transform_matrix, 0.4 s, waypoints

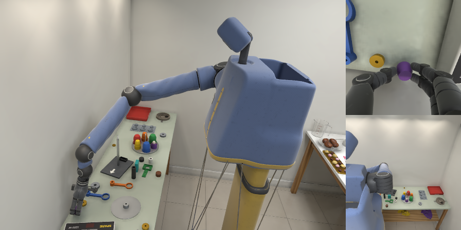R 854 185 828, 21 7 -98, -5 100 6, 30, tips 0 -26 176, 15 26 178, -15 27 178. Base. Camera 406 1218 1979, -3 -89 -46, -100 -1 8
matrix: -0.977 -0.051 0.206 0.854 -0.038 0.997 0.067 0.185 -0.208 0.057 -0.976 0.828; gripper: 0.030; thumb: 0.000 -0.026 0.176; index: 0.015 0.026 0.178; middle: -0.015 0.027 0.178
base: 0.000 0.000 0.000

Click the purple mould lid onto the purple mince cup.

matrix: -0.973 -0.108 0.204 0.820 -0.093 0.993 0.078 0.154 -0.211 0.057 -0.976 0.909; gripper: 0.016; thumb: 0.000 -0.003 0.166; index: 0.015 0.007 0.171; middle: -0.015 0.008 0.171
